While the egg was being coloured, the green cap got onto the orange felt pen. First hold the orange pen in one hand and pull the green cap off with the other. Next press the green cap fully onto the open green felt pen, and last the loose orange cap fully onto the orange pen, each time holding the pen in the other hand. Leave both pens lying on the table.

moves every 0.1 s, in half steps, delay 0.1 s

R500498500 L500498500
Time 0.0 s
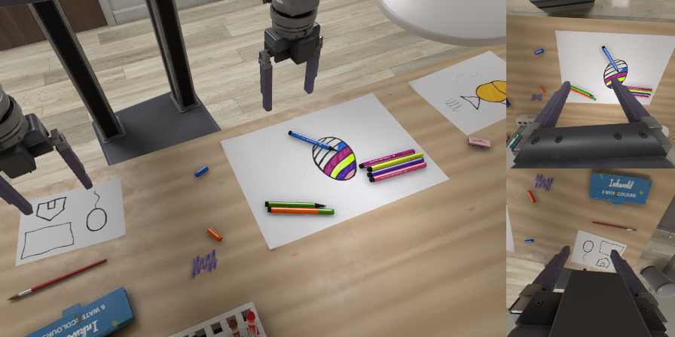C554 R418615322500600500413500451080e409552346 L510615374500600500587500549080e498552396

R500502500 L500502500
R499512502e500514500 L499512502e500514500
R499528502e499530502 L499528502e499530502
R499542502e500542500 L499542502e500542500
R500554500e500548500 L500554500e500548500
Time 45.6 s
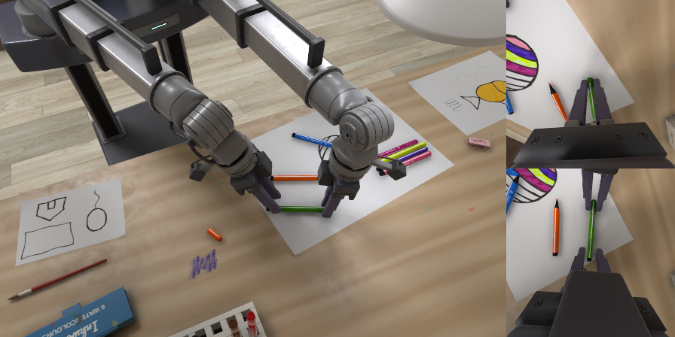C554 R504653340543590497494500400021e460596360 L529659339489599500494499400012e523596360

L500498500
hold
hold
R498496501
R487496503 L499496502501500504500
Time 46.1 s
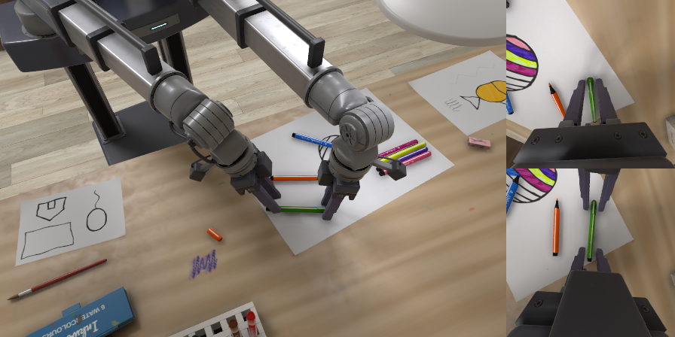C554 R504653340543590497494500400021e460596360 L529659339489599500494500400022e523596360

R471498507 L498496501500500508500
R447498512 L498492499502500517500
R423496516 L498486499501500525500
R402496519 L498480499502500532500
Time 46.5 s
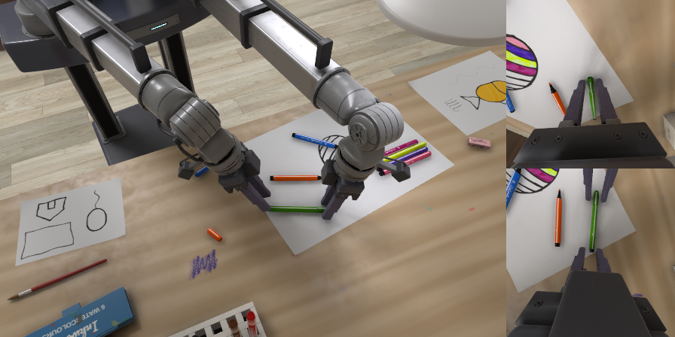C554 R497653342543590497494500400021e455596361 L529658339481598501494500400022e526596360

R393496520 L498476501504500532500
R391498520 L490478499503504528500
R397498520 L476482496502508521500
R419498517 L451488491501516511500
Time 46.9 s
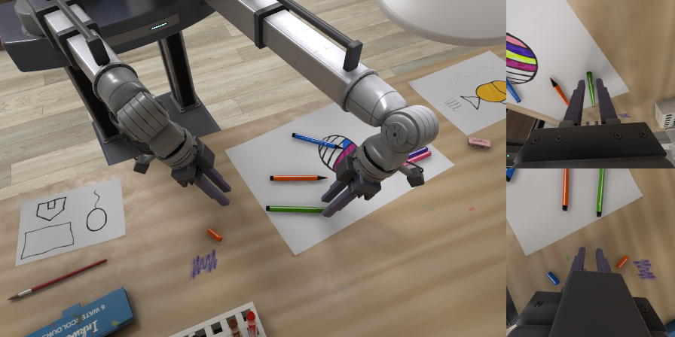C554 R476653345543590497494500400021e436596366 L528654338462593503493500400022e537596358

R441498513 L428494484501524504500
R467498506 L406496480499532502500
R487498503 L394498477500534500500
L390498476500536500500
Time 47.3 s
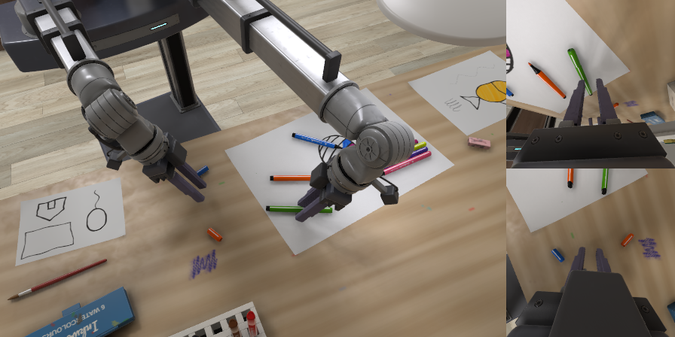C554 R466653347543590497494500400021e425596370 L513653335460591510476500403022e528596352

L388498476500538500500
L390498476500538500500
L389498474500538500500
L399496476500534500500
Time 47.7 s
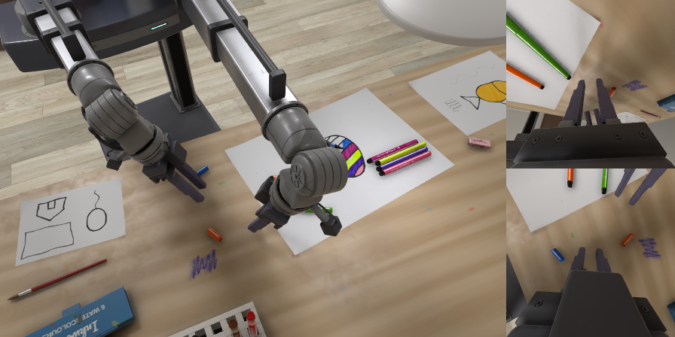C554 R466653347543590497494500400021e425596370 L491653330464591520451500413022e506596342

L410496480500530500500
L435496486499522502500
L457498490499514502500
L480498497500506500500
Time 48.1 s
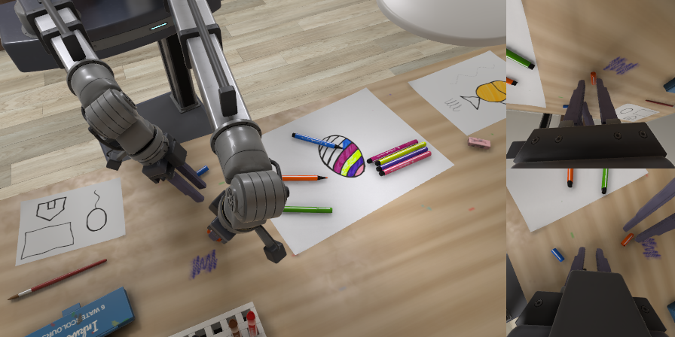C554 R466653347543590497494500400021e425596370 L475653326468591527436500423022e488596334

hold
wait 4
L502498501
hold
hold
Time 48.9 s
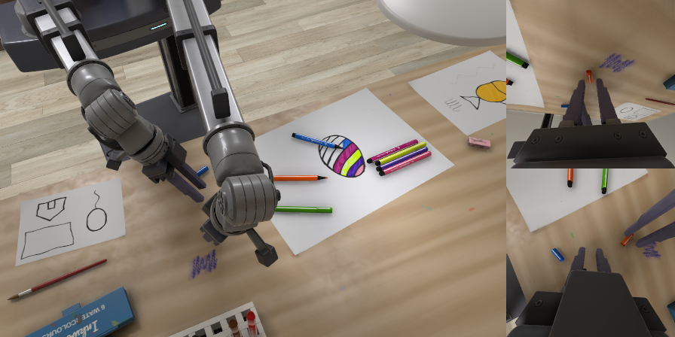C554 R466653347543590497494500400021e425596370 L473653325469591527435500424022e485596333

hold
L502502501497500497500
L504508499492502492500
R498498501 L504514499486502484500
L502518501479502478500
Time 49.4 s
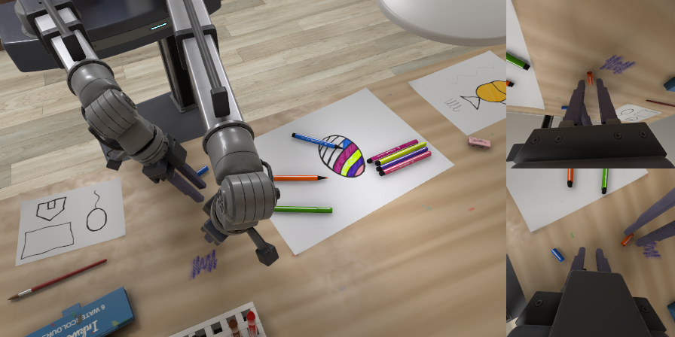C554 R466653347543590497494500400021e425596370 L474654325470592526435500424022e485596334

L502518501476500475500
L502514501474500472500
L502508501481500478500
L499502502487500486500
